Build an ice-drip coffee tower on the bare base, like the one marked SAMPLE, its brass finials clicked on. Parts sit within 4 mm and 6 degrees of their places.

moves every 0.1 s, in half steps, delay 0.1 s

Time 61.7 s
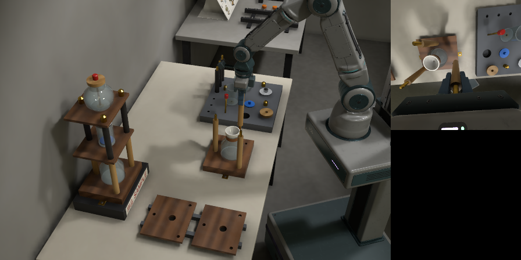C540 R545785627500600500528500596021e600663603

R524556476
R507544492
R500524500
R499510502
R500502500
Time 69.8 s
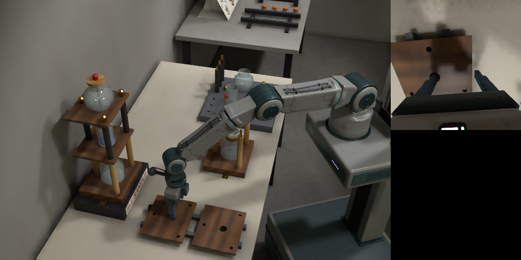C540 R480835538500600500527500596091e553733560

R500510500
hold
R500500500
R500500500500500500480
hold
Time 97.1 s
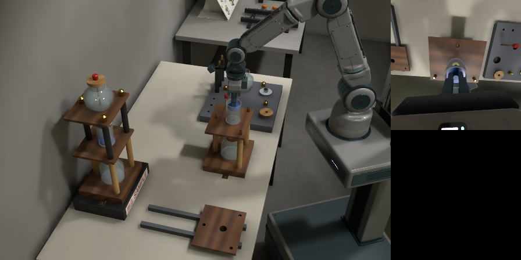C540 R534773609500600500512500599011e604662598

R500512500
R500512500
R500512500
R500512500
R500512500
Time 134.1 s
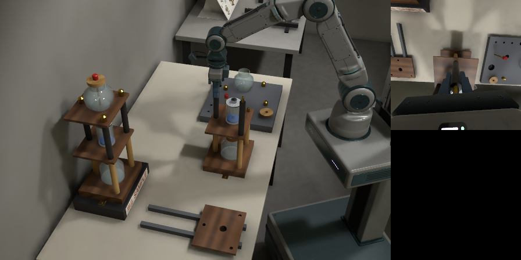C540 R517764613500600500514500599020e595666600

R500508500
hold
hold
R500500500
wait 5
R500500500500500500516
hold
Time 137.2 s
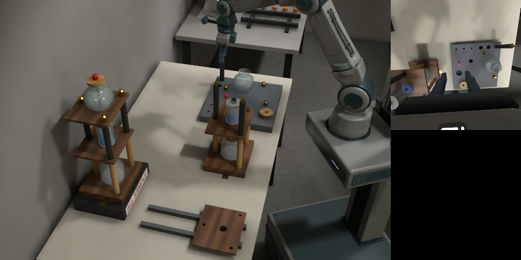C540 R525762675492600502526500597044e594670620

R514538611503508505500
R516538612503508505500
R514538611503506505500
R515536609503506505500
R514536611502506507500
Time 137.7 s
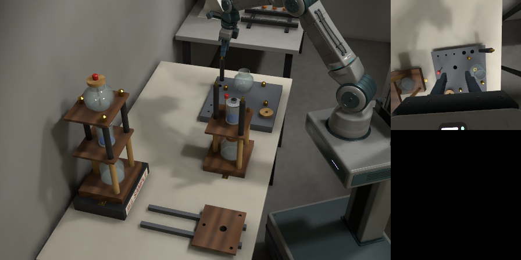C540 R529771702488599504531500595044e589679635

R516536612502508507500
R515538609503508505500
R514538607503506505500
R511544593501504504500
R506558575
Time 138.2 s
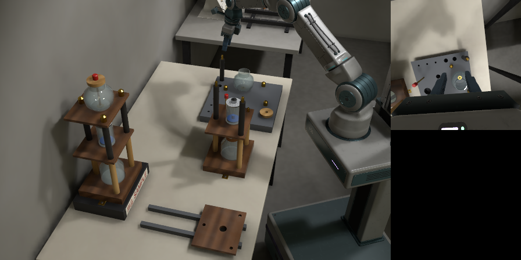C540 R532780730484599506537500593044e587694653

R498562548
R493552523
R495532509
R498514501
R500506500
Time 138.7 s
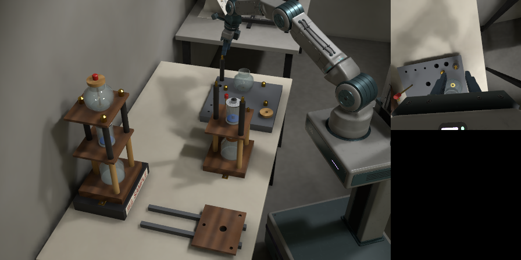C540 R532792738484598506537501593044e586708663

hold
R500500500
hold
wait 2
R495520503
R490544505
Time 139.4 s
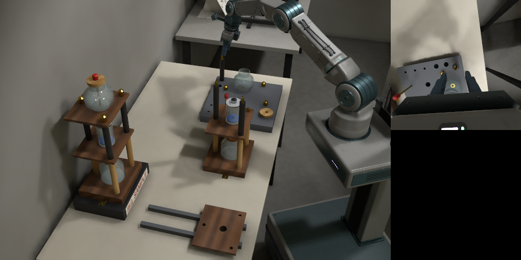C540 R532793738484598506537500593044e586708663

R486570506
R486578506
R489570503
R491554503
R493536502
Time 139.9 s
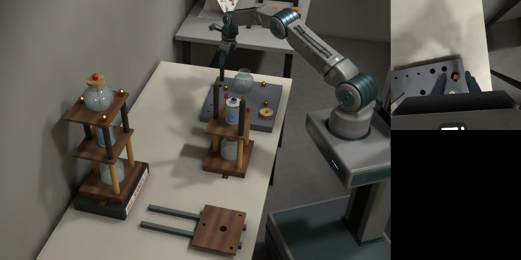C540 R529808740484599506537501593044e583719666

R496526501
hold
R498504501
hold
R500500500501500498469
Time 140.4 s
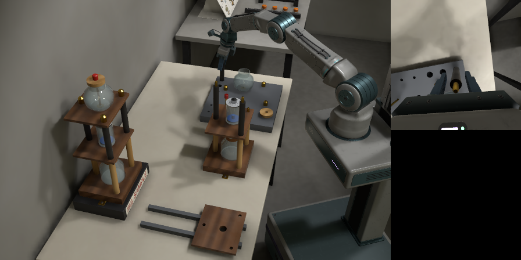C540 R528814740484598506537500593044e582723667

hold
hold
hold
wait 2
R500474500500500500490
R501446498
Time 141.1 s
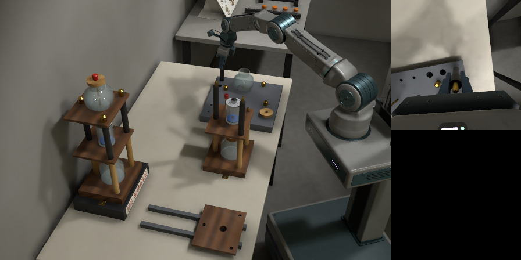C540 R528814740484599506537500593021e582724667

R503412490
R506402475
R511408445
R515428415
R517446396500498500500
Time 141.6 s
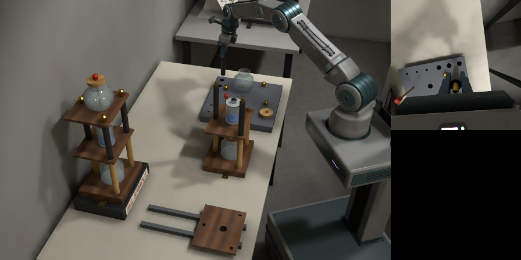C540 R529794733484598507537500593021e584708661

R519450391500496500500
R519454391498496499500
R519452391
R519454391498498499500
R519454391498496499500
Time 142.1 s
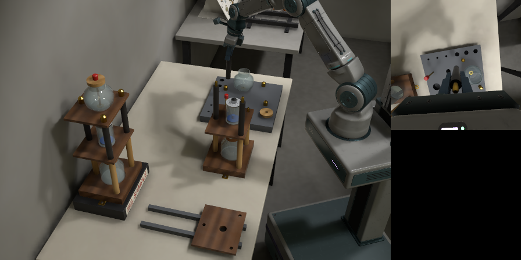C540 R534781706484598506535500594021e590683643

R521454391
R518454393
R519454391501498498500
R519452391501496498500
R519452391498496499500
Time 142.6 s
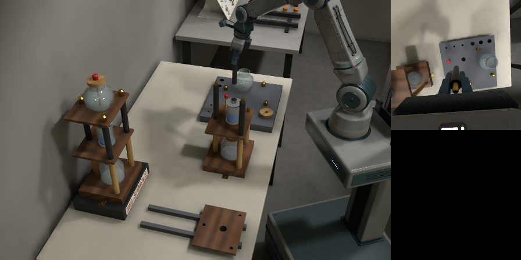C540 R539770679484598506533499594021e601667624

R518452393498496499500
R516454392
R517454390498496499500
R517454390
R519452391498496499500
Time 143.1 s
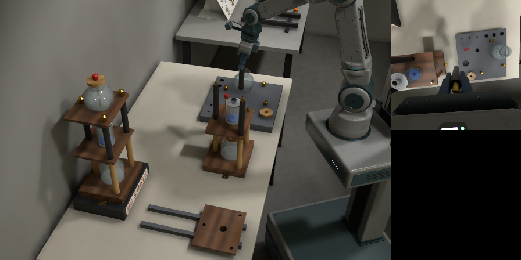C540 R544758651484599505530500595021e616658608

R519452391
R518460395
R515488410500498500500
R511520430
R506540460
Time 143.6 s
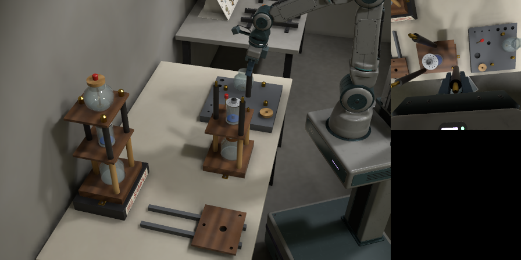C540 R548750627484599505528500596021e633655599

R501538484
R501526498
R499512502
hold
hold
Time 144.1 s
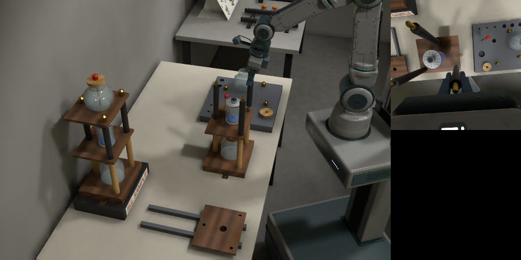C540 R549757623484599505528500596021e631655599

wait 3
R500502500
R498506499
R498510499
R498512499
R500512500
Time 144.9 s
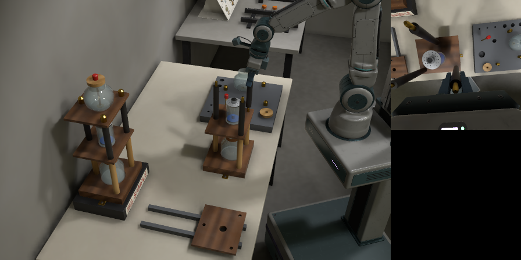C540 R548759623484599505528500596021e631655599

R500512500
R500510500
R500510500
R500510500
R500512500
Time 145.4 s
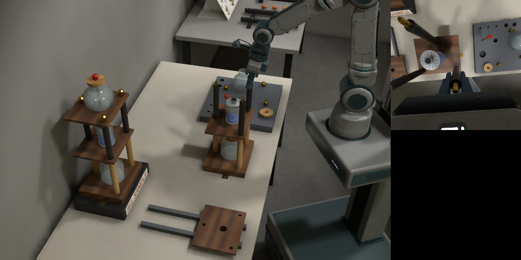C540 R548761623484599505528500596021e629655600

R500512500
R500512500
R500510500
R500510500
R500508500
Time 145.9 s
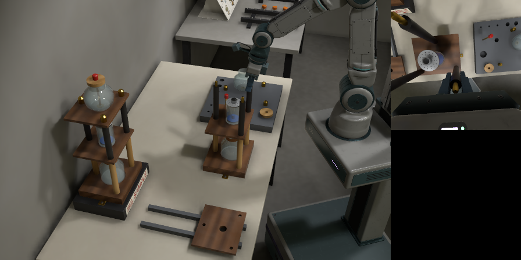C540 R548764623484599505528500596021e627655600

hold
R500500500
hold
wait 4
R500500500500500500515
hold
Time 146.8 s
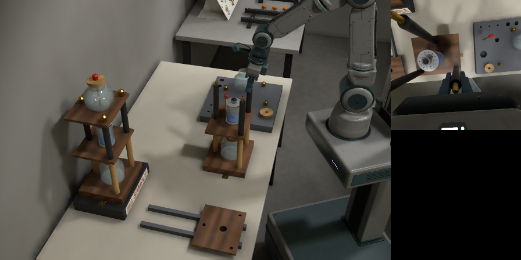C540 R548765623484599505528500596021e627655600

hold
hold
R502490501
R507470498
R511440497
R516412495
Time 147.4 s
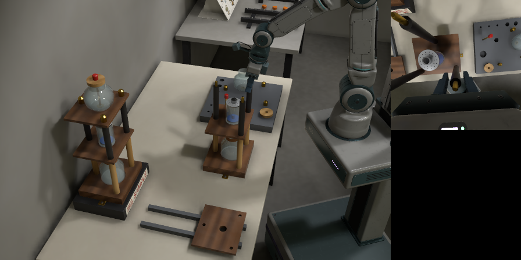C540 R549762623484599505528500596036e629655600

R518410482
R518442453
R514490425499500498500
R511534409499500496500
R508558406497500495540
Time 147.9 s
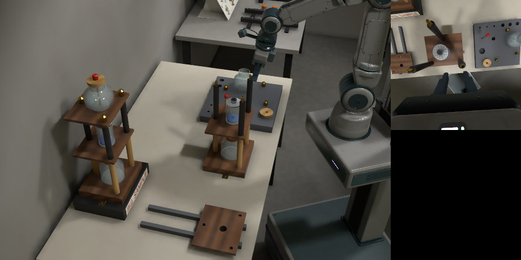C540 R553747615484599505528500596036e642654597

R508568404497500495540
R508570404497500495540
R506570404497498495540
R501570406497498495540
R495570406497500495540
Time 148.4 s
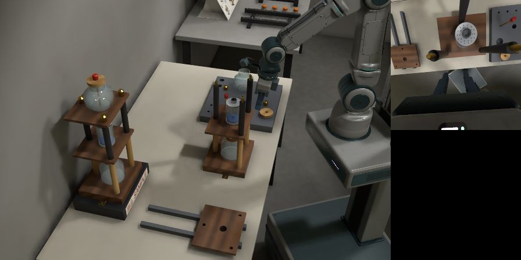C540 R555763591488599504528500596036e634655595

R489572407499500496540
R482572407497500495519
R477572409
R470570413497500497500
R466570414497498495500
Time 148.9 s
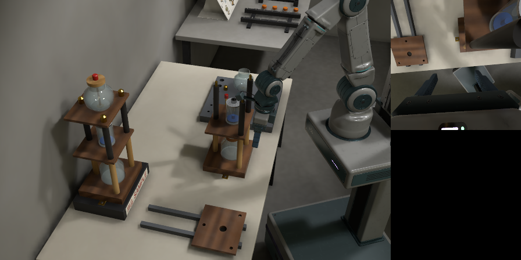C540 R552781568492600503528499596091e612659590

R456570418
R451572420499500496500
R448570424499500498500
R444568424497500497500
R441568426497500497500
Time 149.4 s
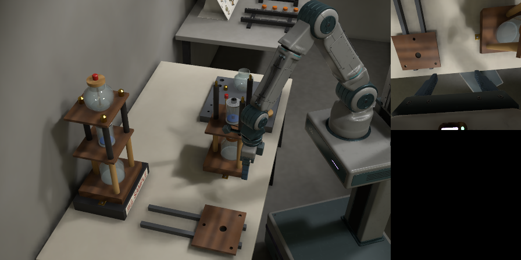C540 R542799547496600502528499596091e589671578

R441568428497500497500
R442568428499500498500
R448568436499500498500
R461574450
R472574468
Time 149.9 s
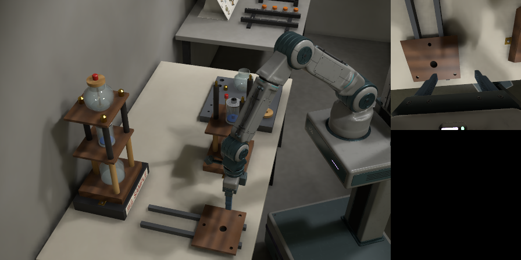C540 R528816529500600501528499596091e572691565

R486558485
R495538496
R500518500
R500508500
hold
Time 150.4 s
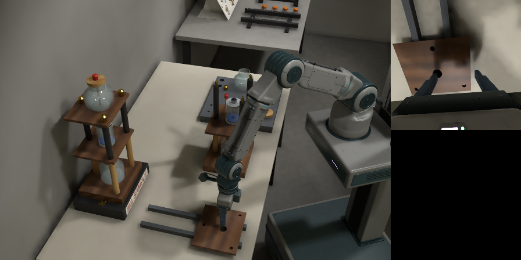C540 R524829525500600500528500596091e566702560

hold
hold
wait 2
R499514502
R501526502
R501536502
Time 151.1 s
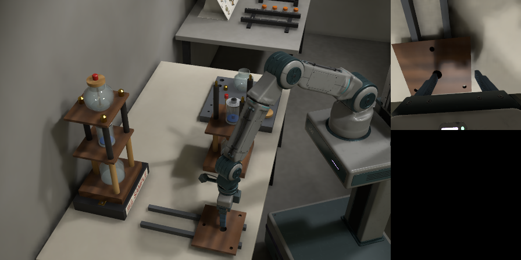C540 R524831525500600500528500596091e566702560

R500534500
R500528500
R500520500
R500510500
hold
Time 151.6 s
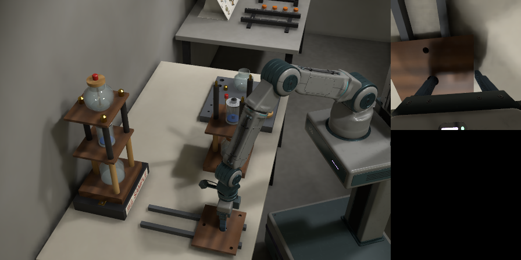C540 R524838525500600500528500596091e564707558

hold
R500500500500500500480
hold
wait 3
R500498500500500500490
Re495500509
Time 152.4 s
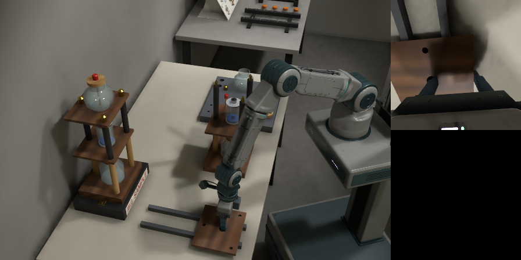C540 R524838525500600500528500596078e564708558

hold
hold
hold
R500474500
R500444500
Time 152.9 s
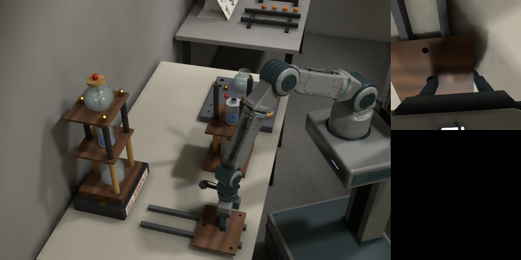C540 R524838525500600501528499596078e563708559

R501408502
R503390505
R502380515498500499500
R503380524
R505382537
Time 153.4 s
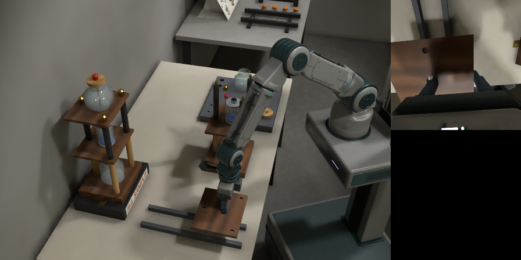C540 R525814527500600500527500596078e570693565

R507386546
R508392557
R508396563
R509400567
R510400570
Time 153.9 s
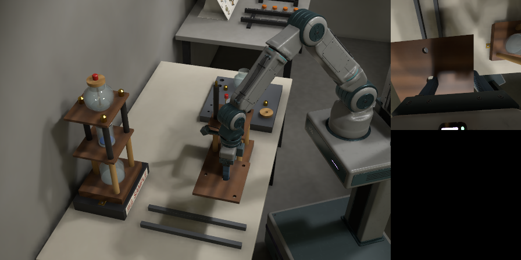C540 R526786540500600500527500596078e583675577

R510400570
R510398570
R508400569
R509402572
R510406576
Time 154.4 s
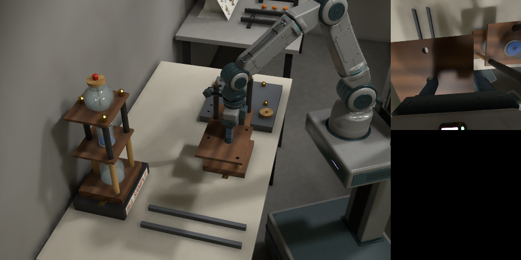C540 R529762557500600500527500596078e599664588

R510410583
R510420591
R511432600
R515446607
R516458613
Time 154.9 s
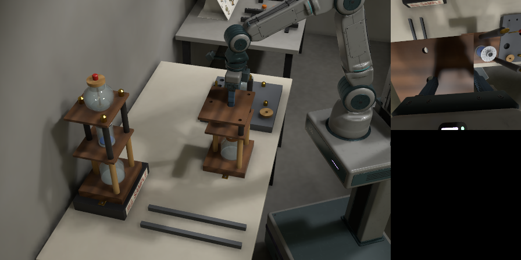C540 R531742579500600500527500596078e613658595

R517472616
R516482620
R516488620
R515494615
R512518598
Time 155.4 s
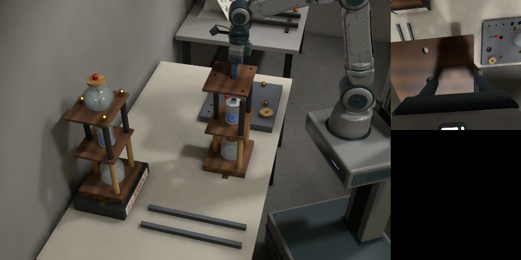C540 R535736609500600499527501596078e620656599

R509542572
R505552539501500498500
R502542513
R500526500
hold
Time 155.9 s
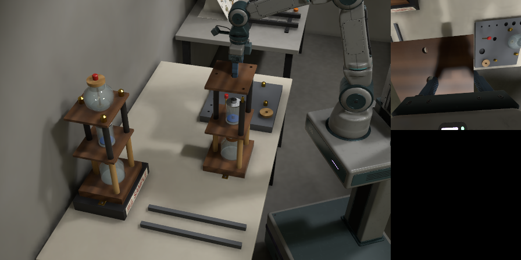C540 R537745621501600500527500596078e617657602

R500502500
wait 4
R500500500
R502504499499502502500
R502510499
R502510499
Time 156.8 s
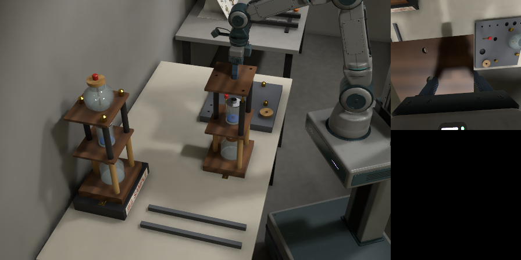C540 R537747621501600500528500596078e617657602

R500512500
R500512500
R500510500
R500510500
R500510500
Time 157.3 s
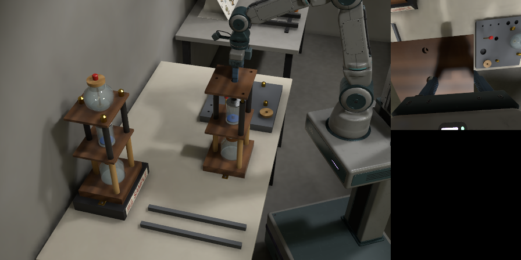C540 R537750621500600500528500596078e616657603

R500510500
R500510500
R500512500
R500512500
R500510500
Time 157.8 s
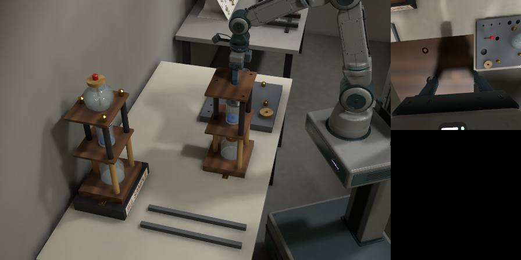C540 R537753621500600500528500596078e615658603

R500510500
R500510500
R500510500
R500510500
hold
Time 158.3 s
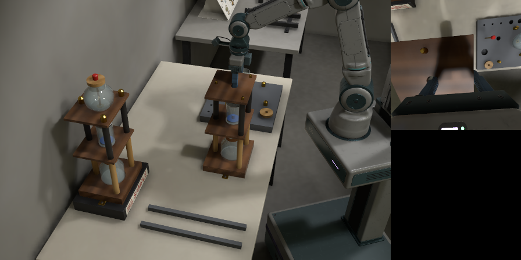C540 R537756621500600500528500596078e614658603

hold
R500500500
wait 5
R500500500500500500511
hold
hold
hold
hold
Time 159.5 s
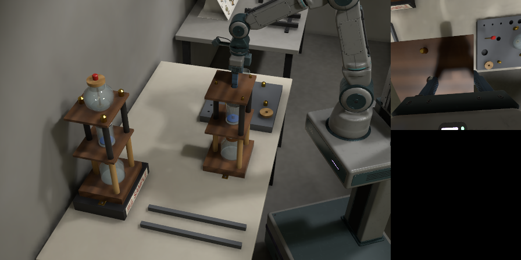C540 R537756621500600500528500596079e614658603

hold
R502492501
R502470501
R507448511
R524442539
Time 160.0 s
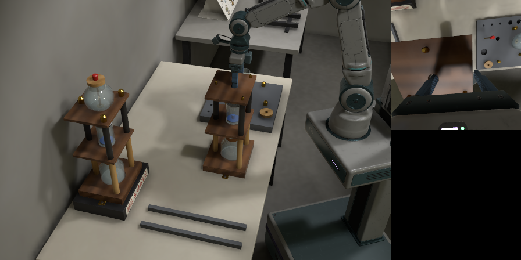C540 R537752621500600500528500596089e615658603

R543456572500502500500
R555478594500504500500
R561500602501504498460
R561518602501504498460
R560534600500506500460
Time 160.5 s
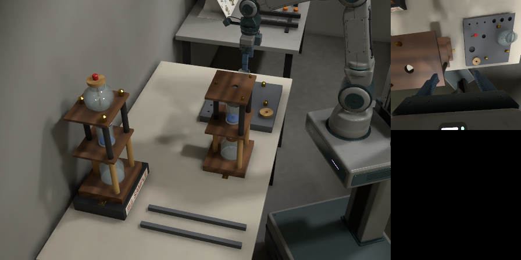C540 R549746641500600499530500595071e623656604

R556554592502506501480
R550572582502506499500
R542588569
R536598561500504500500
R533602556500506500500
